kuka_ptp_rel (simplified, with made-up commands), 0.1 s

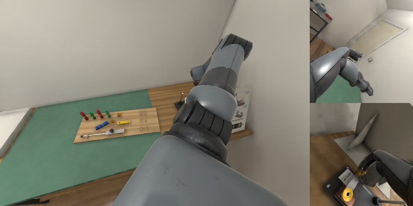R joints 19 109 -94 63 -45 78 -32, 100 -701 913, -1 0 -100, -88 47 0, 15, tips 10 32 122, 25 61 124, 6 66 124, -14 42 56. L joints -46 80 68 136 -122 34 -40, 485 276 1348, 74 -67 -2, -66 -74 11, 96, tips 17 13 122, 29 -106 123, 6 -107 125, -18 -107 121. Torso joints 724. Base. Head -57 48. Camera 93 -68 1477, 37 -56 -74, -83 -55 0

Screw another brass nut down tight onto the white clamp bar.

R: PTP_REL {A1 -0.03, A2 -0.04, A3 -0.03, A4 -0.08, A5 0.06, A6 -0.01, A7 -0.08}
R: GRIP(0.4)
L: PTP_REL {A1 0.02, A2 -0.02, A3 0.05, A4 0.07, A5 0.00, A6 0.07, A7 0.03}
